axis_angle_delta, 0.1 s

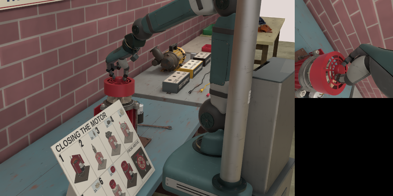R 501 -85 290, 9 -34 -94, 97 25 0, 16, tips 15 26 124, 15 68 126, 7 45 63. Base. Camera -362 1032 720, 52 -79 -34, -83 -56 2

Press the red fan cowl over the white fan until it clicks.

position: 0.0 0.0 -1.6; rotation: -0.33 0.55 0.77 0.1; gripper: 0.1; thumb: 0.0 0.9 -0.2; index: 0.1 -0.9 -0.2; middle: 0.0 0.0 0.0
base: 0.0 0.0 0.0
